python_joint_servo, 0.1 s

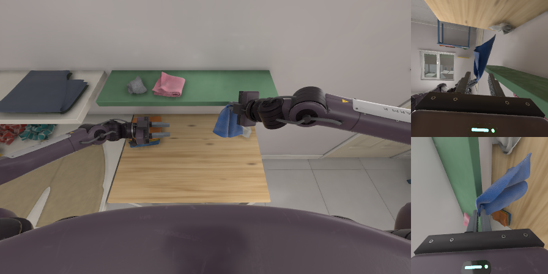R joints 87 62 -101 127 -29 -34 34, 534 -104 407, 71 37 -60, -65 1 -76, 6. L joints 48 64 -81 87 -13 51 45, 497 167 299, 18 -96 -21, 98 18 -1, 40. Torso joints 943. Base. Head 0 58. Camera 125 1 839, 53 0 -85, 0 -100 0
right.servo_j([1.523, 1.089, -1.756, 2.208, -0.510, -0.591, 0.593])
right.gripper.move(0.006)
left.servo_j([0.831, 1.119, -1.420, 1.518, -0.220, 0.889, 0.790])
left.gripper.move(0.040)
torso.move(0.943)
base.move(0.000, 0.000, 0.000)
head.move(-0.001, 1.013)

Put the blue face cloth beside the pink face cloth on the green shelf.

right.servo_j([1.523, 1.090, -1.757, 2.209, -0.509, -0.592, 0.590])
right.gripper.move(0.005)
left.servo_j([0.830, 0.993, -1.454, 1.392, -0.228, 0.930, 0.733])
